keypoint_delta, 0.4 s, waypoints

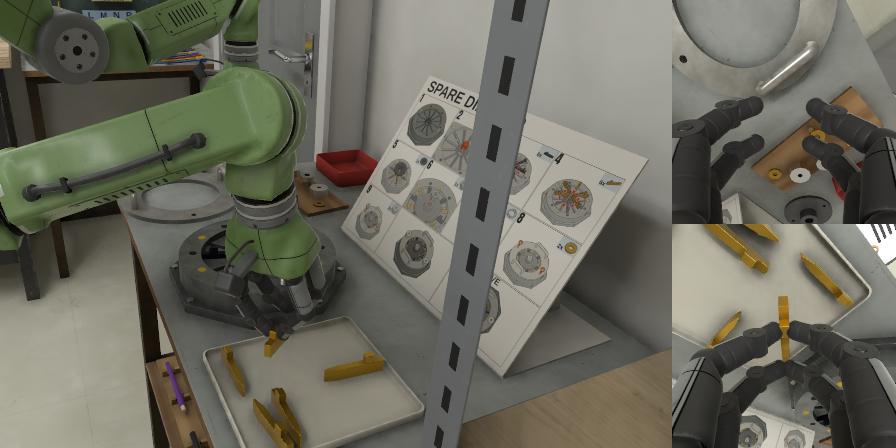R -37 392 548, 10 97 21, -93 1 38, 2, tips 18 -8 146, 18 10 146, -18 5 145, -18 -5 145. L -155 362 1060, 0 100 0, 23 0 97, 34, tips 18 25 147, 18 -25 147, -18 -25 147, -18 25 147. Base. Camera 472, 3 44 90, 100 -6 0

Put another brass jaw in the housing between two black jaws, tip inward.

R476484610469498526475497507t500522488i500468481m500472483r500528483 L501500500498500496501500504t500500500i500500500m500499500r500500500 B500500500
